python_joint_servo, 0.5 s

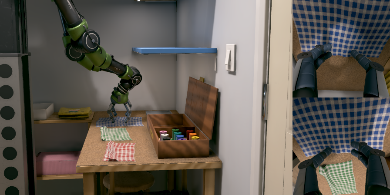R joints -42 26 39 27 -95 40, 379 111 31, 0 0 -100, 100 -4 0, 48, tips 0 -33 145, 12 32 147, -12 32 146. L joints 12 4 71 -10 -113 -15, 388 304 31, 0 0 -100, -100 4 0, 48, tips 0 33 146, 12 -32 147, -12 -32 147. Torso joints 792. Base. Camera 364 -1769 410, 8 99 -14, 100 -8 -1
right.servo_j([-0.729, 0.453, 0.684, 0.465, -1.667, 0.690])
right.gripper.move(0.048)
right.move_thumb(0.000, -0.033, 0.145)
right.move_index(0.012, 0.032, 0.147)
right.move_middle(-0.012, 0.032, 0.146)
left.servo_j([0.210, 0.073, 1.231, -0.171, -1.980, -0.263])
left.gripper.move(0.048)
left.move_thumb(0.000, 0.033, 0.146)
left.move_index(0.012, -0.032, 0.147)
left.move_middle(-0.012, -0.032, 0.147)
torso.move(0.792)
base.move(0.000, 0.000, 0.000)

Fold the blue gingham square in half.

right.servo_j([-0.742, 0.460, 0.646, 0.470, -1.634, 0.686])
right.move_thumb(0.000, -0.033, 0.146)
left.servo_j([0.212, 0.066, 1.212, -0.170, -1.952, -0.260])
